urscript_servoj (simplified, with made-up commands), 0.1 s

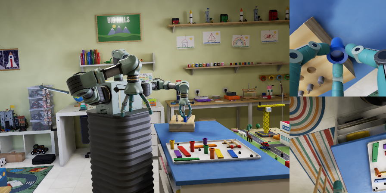R joints 111 51 -85 105 -122 135 97, 443 -274 332, 0 0 -100, 0 100 0, 142, tips 0 -82 147, 71 41 147, -71 41 147. L joints 88 121 -91 123 -123 106 -98, 158 566 145, 0 -1 -100, 41 -91 1, 27, tips 0 22 146, 19 -10 146, -19 -11 146. Torso joints 364. Base. Camera 1398 -1209 557, -68 72 -11, 73 68 -5
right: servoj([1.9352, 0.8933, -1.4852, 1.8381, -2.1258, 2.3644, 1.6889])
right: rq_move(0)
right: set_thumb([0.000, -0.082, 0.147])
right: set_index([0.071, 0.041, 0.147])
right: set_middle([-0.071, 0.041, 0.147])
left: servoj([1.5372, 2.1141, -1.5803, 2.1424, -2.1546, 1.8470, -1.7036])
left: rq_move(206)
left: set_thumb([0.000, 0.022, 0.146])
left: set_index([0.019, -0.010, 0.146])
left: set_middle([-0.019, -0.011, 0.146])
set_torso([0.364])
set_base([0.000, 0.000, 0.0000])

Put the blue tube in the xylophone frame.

right: servoj([1.9290, 0.8951, -1.4836, 1.8420, -2.1270, 2.3594, 1.6935])
left: servoj([1.4876, 2.2167, -1.5441, 1.9954, -2.1181, 1.8288, -1.8745])
left: rq_move(232)
left: set_thumb([0.000, 0.015, 0.144])
left: set_index([0.010, -0.006, 0.143])
left: set_middle([-0.009, -0.005, 0.143])
set_torso([0.366])
set_base([0.000, 0.000, 0.0002])
